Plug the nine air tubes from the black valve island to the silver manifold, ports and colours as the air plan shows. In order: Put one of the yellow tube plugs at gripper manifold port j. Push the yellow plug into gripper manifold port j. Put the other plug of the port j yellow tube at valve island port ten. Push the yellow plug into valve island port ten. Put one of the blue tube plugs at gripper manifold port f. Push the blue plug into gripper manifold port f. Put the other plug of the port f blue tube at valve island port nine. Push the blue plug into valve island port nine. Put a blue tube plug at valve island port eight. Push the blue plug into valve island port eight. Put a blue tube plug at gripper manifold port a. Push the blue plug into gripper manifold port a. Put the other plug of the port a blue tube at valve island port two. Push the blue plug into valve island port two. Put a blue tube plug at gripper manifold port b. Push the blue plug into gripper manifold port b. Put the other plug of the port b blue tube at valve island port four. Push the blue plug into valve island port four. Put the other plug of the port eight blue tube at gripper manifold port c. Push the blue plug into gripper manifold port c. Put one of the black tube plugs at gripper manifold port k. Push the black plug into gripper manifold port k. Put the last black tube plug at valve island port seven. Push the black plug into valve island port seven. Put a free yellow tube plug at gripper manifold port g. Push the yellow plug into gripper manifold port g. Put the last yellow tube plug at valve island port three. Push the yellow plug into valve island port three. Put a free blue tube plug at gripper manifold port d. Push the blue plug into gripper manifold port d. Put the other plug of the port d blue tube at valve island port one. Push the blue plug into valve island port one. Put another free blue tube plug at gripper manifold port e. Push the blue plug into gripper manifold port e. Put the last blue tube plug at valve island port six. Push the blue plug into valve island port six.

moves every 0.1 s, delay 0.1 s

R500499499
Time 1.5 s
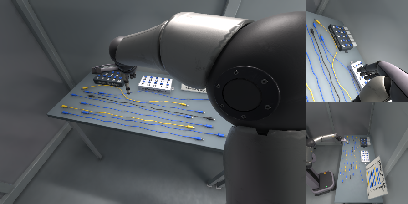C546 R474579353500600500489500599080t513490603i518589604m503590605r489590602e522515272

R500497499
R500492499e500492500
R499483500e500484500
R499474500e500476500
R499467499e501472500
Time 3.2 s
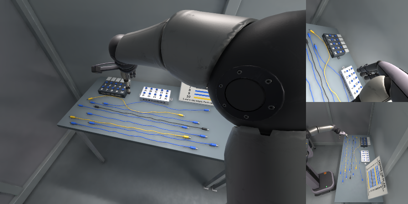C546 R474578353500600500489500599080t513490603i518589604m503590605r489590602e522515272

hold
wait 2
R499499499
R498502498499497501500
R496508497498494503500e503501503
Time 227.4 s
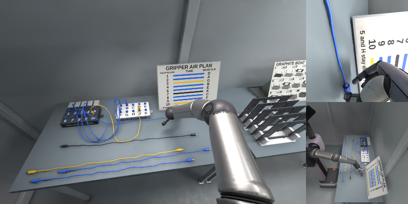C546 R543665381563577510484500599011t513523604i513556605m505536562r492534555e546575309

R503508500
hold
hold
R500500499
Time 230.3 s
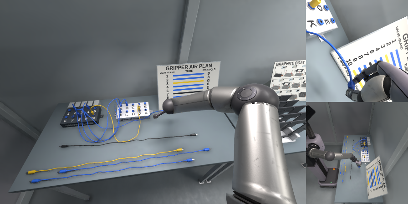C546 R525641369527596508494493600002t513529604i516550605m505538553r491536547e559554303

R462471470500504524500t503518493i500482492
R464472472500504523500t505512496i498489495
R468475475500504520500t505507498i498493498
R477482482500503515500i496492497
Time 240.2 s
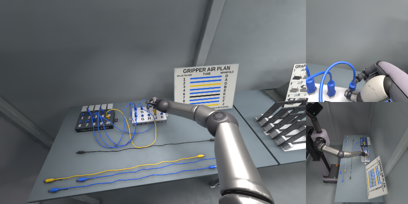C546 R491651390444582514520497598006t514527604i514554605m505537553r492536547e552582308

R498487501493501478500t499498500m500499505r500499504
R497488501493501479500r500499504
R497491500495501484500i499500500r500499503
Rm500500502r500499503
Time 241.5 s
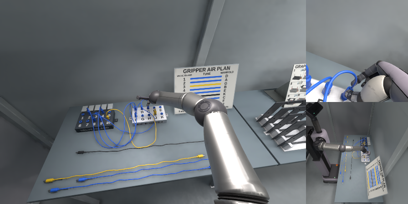C546 R490647390467594507521500598003t513527604i513549605m506537562r492534555e542574310

R499501498t500504500i500498500
R499504499t500504499i500495499
R499509499t500502500i500499500
R499514499
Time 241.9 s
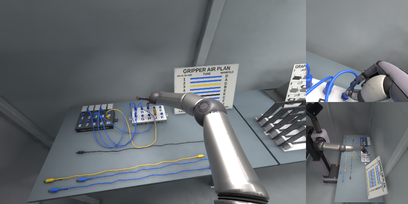C546 R490648390466594508521500598000t513530604i513547605m506537562r492534555e542574310

R499517498i500501500
R500519499t499501500
R500518499
Rt498501499
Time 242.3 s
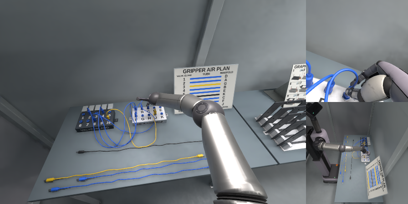C546 R490650391466594508521499598000t514530605i514548605m506537562r492534555e540576311

R499510499t497502499
R500506499
R500505499
R500505499t499504499i500497499
Rt500507498i501493498m500500498r500500498
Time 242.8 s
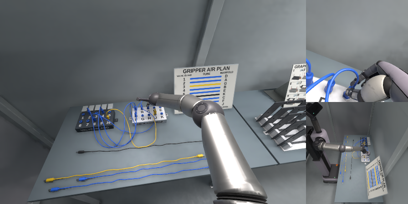C546 R490650391466594508521499598000t514530604i514548605m506537562r492534555e541576311

Rm500500497
Rr500500497
Rm500500497
Rt500505499i501496499
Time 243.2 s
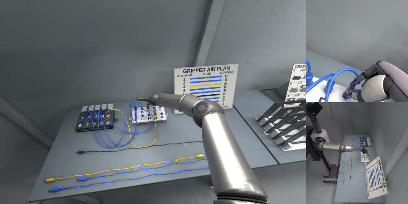C546 R490650391466594508521499598000t514531604i514547605m506537558r492534552e541575310

R499503499t500502500i500499500m500500501r500500501
R500499499t500499500i500501500
R501489499t500498500i500502500
R504477498499499499500t500496500i500503500
R507460498499498497500t500495500i499504500
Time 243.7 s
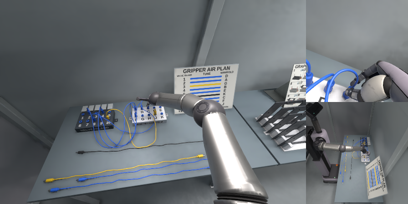C546 R490649390466594507521500598001t514530605i514549605m506537560r492534554e541575310

R511448494500497493500t499492500i499508500m500500501r500500501
R519448484500496489500i499508500
R528456471499494486500m500500502r500500502
R536470458499494484500r500500501
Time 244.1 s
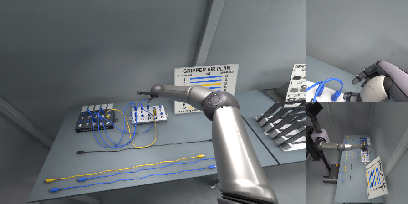C546 R494635388473596506518498598012t513522605i513556605m506537561r492534554e546565309

R542481450499493483500
R543490446499494484500
R542494446499494485500
R538497450498495486500
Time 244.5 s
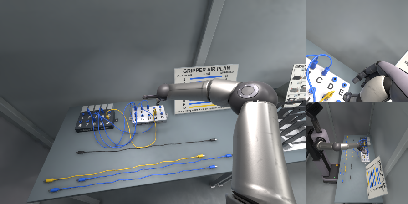C546 R507629374489599505510497599014t513521605i513558605m506537562r492534555e557552303

R533497457498495488500
R523498470
R512499483499498495500
hold
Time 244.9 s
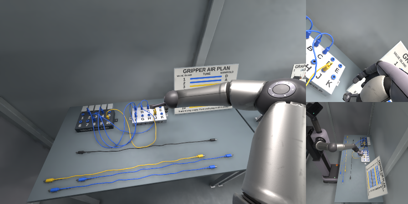C546 R518628362501600503505497600014t513521605i513558605m506537562r492534555e567546296

hold
hold
hold
B500499500
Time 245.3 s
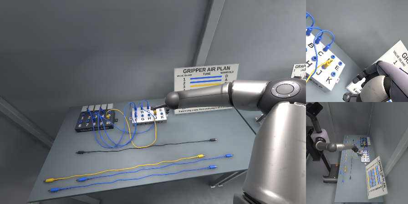C546 R518628361502600503505497600014t513521605i513558605m506537562r492534555e567545296

B497492500
B492478501
B487463501
B483451501
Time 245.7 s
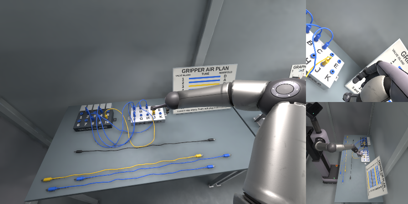C546 R519628361502600503505497600014t513521605i513558605m506537562r492534555e569545295

R506499498 B481446501
B481445501
B483451501
B487462501
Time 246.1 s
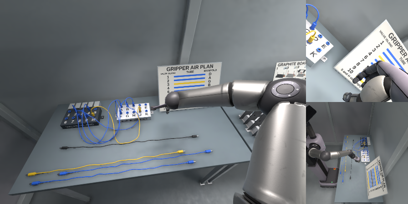C546 R518628361501600503505497600014t513521605i513558605m506537562r492534555e566545296

B492477500
hold
hold
hold
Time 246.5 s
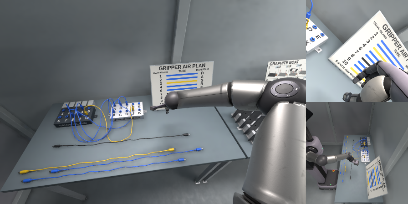C546 R517628361502600503505497600014t513521605i513558605m506537562r492534555e566545296

hold
hold
hold
hold
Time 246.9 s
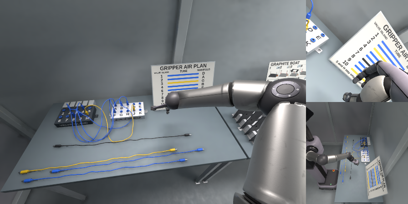C546 R518628361502600503505497600014t513521605i513558605m506537562r492534555e567545296

hold
R509505492500499496500
R521511485500497492500
R533519476499495487500
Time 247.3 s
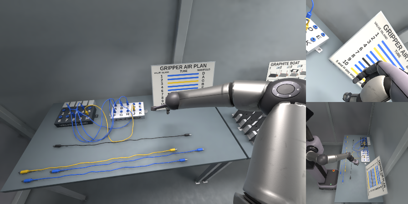C546 R520629360503600503505497600014t513521605i513558605m506537562r492534555e567545296

R541524470499494484500
R546527467499493482500
R547529466499493481500
R544533469499493482500e516510495
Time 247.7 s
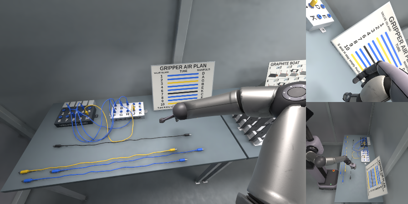C546 R534637351521598503497498600014t513521605i513558605m506537562r492534555e573546292

R539536473499494484500e511516500
R530539481499496488500e508521505
R521539488499497492500
R514535494500498495500
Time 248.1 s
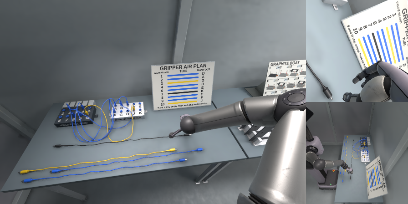C546 R545648344535594504491500600014t513521605i513558605m506537562r492534555e576551293

R508529497500499497500
R504519498
R502510499
R500504499
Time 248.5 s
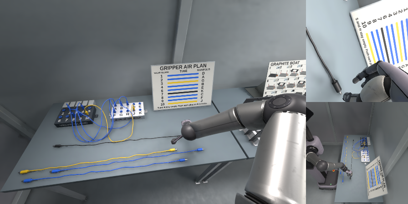C546 R548656343537593504490500600014t513521605i513558605m506537562r492534555e575555295

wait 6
R499499500
hold
hold
R492511503501500492500
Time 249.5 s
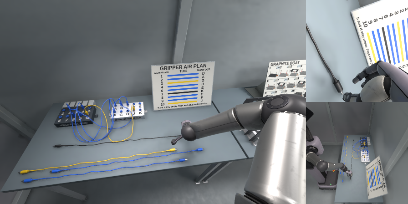C546 R548656344537593504490500600014t513521605i513558605m506537562r492534555e575556296

R486522505501500485500
R488528505502500479500
R495526504502500476500
R503521502502500475500
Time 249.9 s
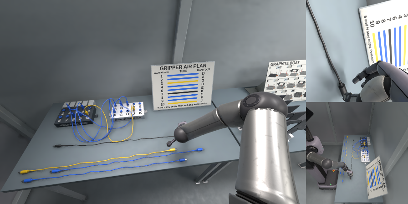C546 R546663345553585505490500600014t513521605i513558605m506537562r492534555e563561303

R506516500502500476500
R505512499502500482500e476519510
R503508499
R501505500
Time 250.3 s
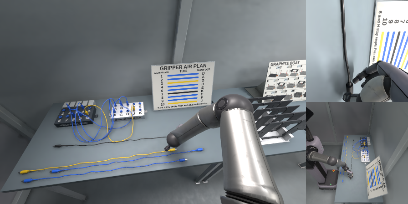C546 R548667345569572506491500600014t513521605i513558605m506537562r492534555e555567307

hold
R500501499t500499500
hold
hold
Rt500505500i500495500
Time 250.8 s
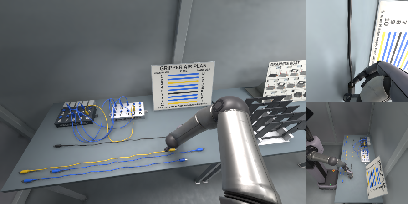C546 R548668346571571507491500600014t512521604i513558605m506537562r492534555e554569308

R500500499
Ri500495500
Rt501505500i501494500
Rt501504500i501493500
R500500499t501504500i501493500
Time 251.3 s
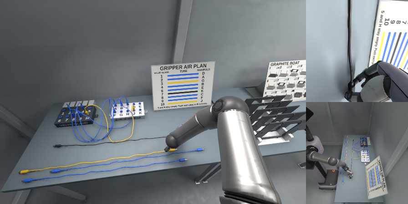C546 R548668346571571507491500600007t512526604i512555606m506537562r492534555e553569308

Rt500505500i501492499
R500499499t500502499i501494498
R500492499t501507498i502490497m500500499r500500499
R498482499500501502500t501512496i502486495m500500497r500500497
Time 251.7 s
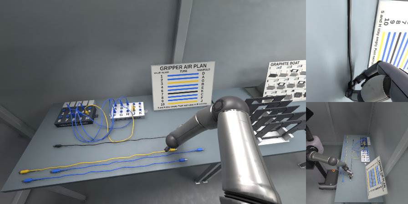C546 R549667346571571507491500600003t512528605i513551606m506537562r492534555e554569308

R494468499502503507500i502488496
R489458497503505513500t501508498i501493498m500500497
R481455495505506518500t501507498i501494498m500500497r500500498
R472457493506507521500r500500498
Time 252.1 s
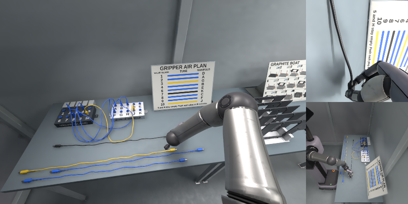C546 R547659345565576506494498600003t512528605i513550606m506537559r492534552e558559305

R464463491506508523500m500500497e518480487
R458469489506508523500r500501498e515486490
R455473488506508523500
R454475487506508523500
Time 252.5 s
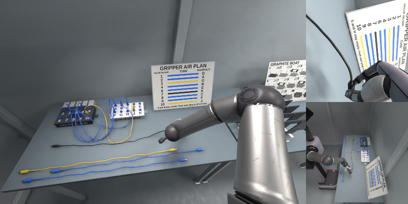C546 R537649343549587507502492600003t513528605i513550606m506537556r492534550e562554302

R454475487506508524500
R454475487506508524500
R455476488506509524500
R455478491506508524500
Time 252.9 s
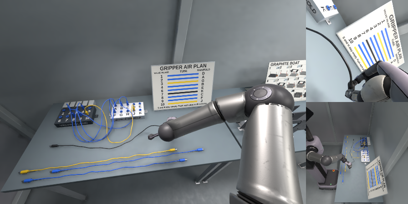C546 R523642340526596509513487598003t513528605i513550606m506537556r492535549e564552301

R457480497506508524500
R459483505506508524500e498507503
R460485517506508524500e496511505
R461488529506508524500e494514507
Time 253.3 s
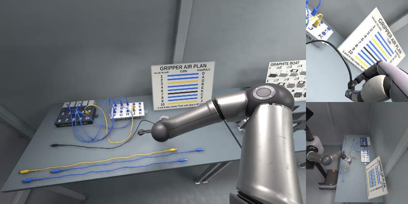C546 R509636338503599514525486596003t513528605i513550606m506537556r492535549e564552301

R462491542506508524500t501508498i501492498e490517509
R464494552506508524500t501509497i501491497m500500499r500501499e489520510
R466497558506508524500t502510497i502489497m500500498
R467498561506508524500t502512496i502488496r500501498
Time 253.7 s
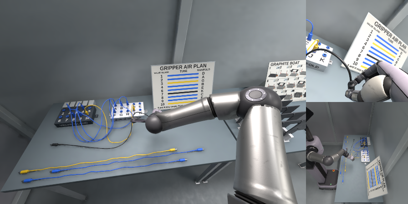C546 R497633349480596521537488592003t513528605i513550606m506537556r492535549e561557303

R467498563507508524500t501513495i502487495m500501498
R467499562507508523500
R470504559507508523500t501513495
R473510554507508522500t502513496
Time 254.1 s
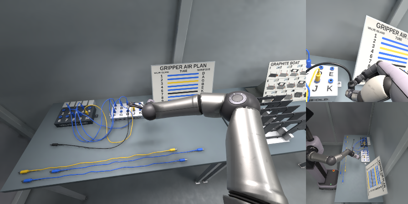C546 R486632368459587529547493588002t513529604i513550606m506538553r492536547e555564307

R479520543506507519500
R486528532504505514500
R492531520503503509500
R496529512502502506500
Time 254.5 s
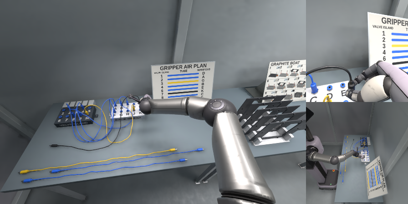C546 R479636383445575537555499584003t513529604i513550606m506538553r492536547e547574309

R498520506
Rt501509497i501491497
Rt501506498i501494498
R499501499m500499501r500500501
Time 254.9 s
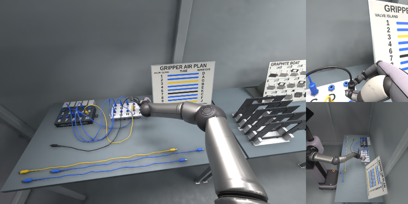C546 R478644387442571539556500583003t513529604i513550606m506538553r492536547e544580309

hold
Rm500499502
hold
hold
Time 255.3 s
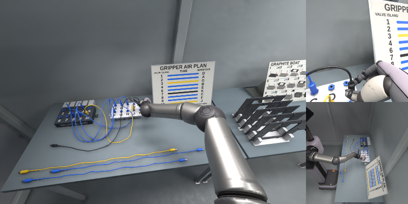C546 R478644387442571539556500583003t513528604i513550606m506537555r492536548e544581309

hold
hold
hold
hold
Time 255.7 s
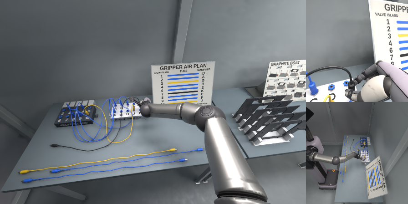C546 R478644387442571539556500583003t513528604i513550606m506537555r492536548e544581309

hold
hold
R500508497503500502500e503513499
R500516496505500503500
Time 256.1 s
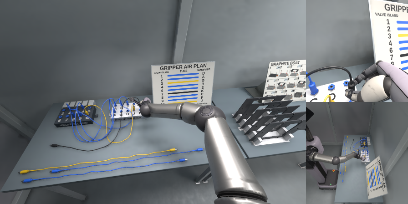C546 R478644387442571539556500583003t513528604i513550606m506537555r492536548e544581309

R500517495
R500510497503500502500
hold
hold
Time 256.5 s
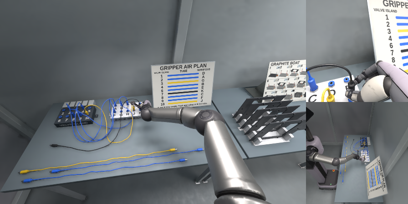C546 R478648386440568542556498583003t513528604i513550606m506537555r492536548e544585309

R500500499
hold
hold
R500500499
R500501500
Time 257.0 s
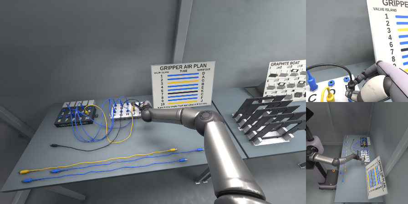C546 R478649386440568542556498583003t513528604i513550606m506537555r492536548e545586309

hold
R499501499
R499502499
R499502499
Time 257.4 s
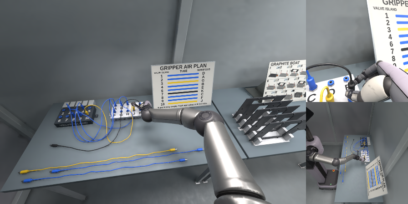C546 R478650386440568542556498583003t513528604i513550606m506537555r492536548e544586309

R499503499
R499504499
R499505499
R499506499
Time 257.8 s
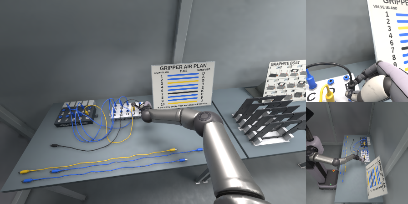C546 R478651386440567542556498583003t513528604i513550606m506537555r492536548e544587309

hold
hold
Rt499508498i501493498r500499501
Rt499509497i501491497m500500499
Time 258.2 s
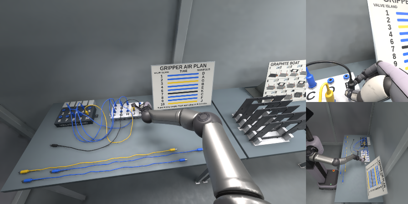C546 R478652387440567542556498583002t514528604i513550606m506537555r492536548e544588309

Rt499510497i501490497r500500499
Rt500511496i502489496m500501498
Rt500515495i503485495
Rt501521491i504478491
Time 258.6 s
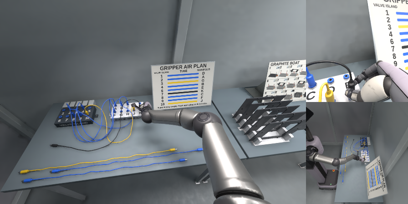C546 R478652387440567543556498583002t514529604i513550605m506537554r492536548e544588309

R499502499t501522491i504478490
R500503499i503478490
R500504498
R500506498
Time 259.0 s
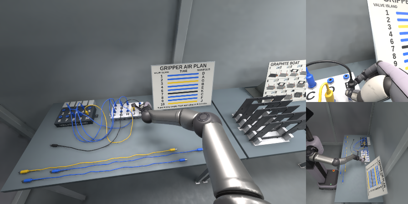C546 R478652387440567543556498583002t514529604i513550606m506538553r492536547e544588309

R499507498
hold
R499504499
hold
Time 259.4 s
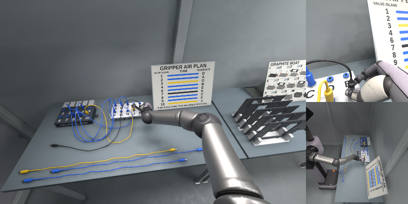C546 R478653386440567543556498583002t514529604i514550606m506538553r492536547e543589309

hold
R499502499t500511496i501488496
R499501499499500499500t499500500i500499500
R498497500496500494500t500498500i500501500
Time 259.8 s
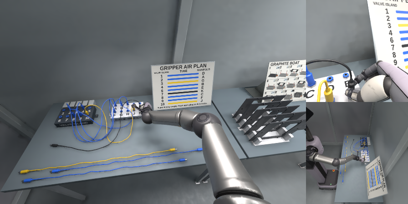C546 R478653386440567543556498583002t514529604i513550606m506538553r492536547e543589309

R498494501492500489500t500497500i500503500
R497490502489500485500t500497500i500503500
R497488502487500483500
R497487502486500482500t500498500i500502500
